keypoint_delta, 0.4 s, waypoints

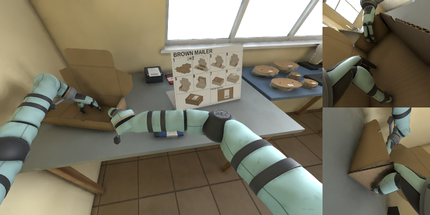R -200 430 372, 1 84 54, -82 -30 48, 12, tips 8 34 104, 18 54 104, 4 62 104. L -357 443 422, 1 100 9, -99 2 -17, 54, tips 13 8 103, 13 -81 106, 5 -37 62. Base. Head -3 30. Camera 456, 1 70 71, 100 -1 0

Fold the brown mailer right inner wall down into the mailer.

R498515502506499502497495507t500497500i500502500m500504500 L495518500519501501490500495t503498500i504506501m500501501 B500500500 E499500
